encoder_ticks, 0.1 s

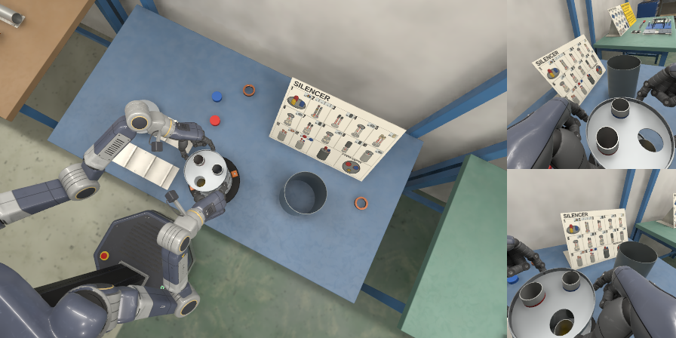R joints 67 33 -56 125 22 -92 63, 479 -286 252, 37 37 -85, 72 -70 1, 51, tips 15 1 124, 15 92 125, 6 44 74, -10 40 66, -22 39 60. L joints -30 65 6 47 28 -80 -6, 565 -197 253, -31 -34 -89, -72 69 -1, 52, tips 11 -2 124, 12 -93 125, 7 -45 64, -10 -43 57, -22 -41 51. Torso joints 588. Base. Camera 433 -456 1260, 16 8 -98, 46 -89 1
2809,2429,1411,3465,2299,1002,2767,51,15,1,124,15,92,125,6,44,74,-10,40,66,-22,39,60,1708,2782,2116,2586,2364,1138,1983,52,11,-2,124,12,-93,125,7,-45,64,-10,-43,57,-22,-41,51,588,0,0,2048

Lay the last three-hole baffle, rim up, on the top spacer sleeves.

2837,2368,1377,3455,2260,1050,2734,37,23,15,125,17,80,126,6,44,74,-10,40,66,-21,39,60,1703,2757,2118,2581,2372,1161,1968,35,18,-18,124,16,-76,126,7,-45,63,-11,-43,57,-21,-42,52,588,0,0,2048
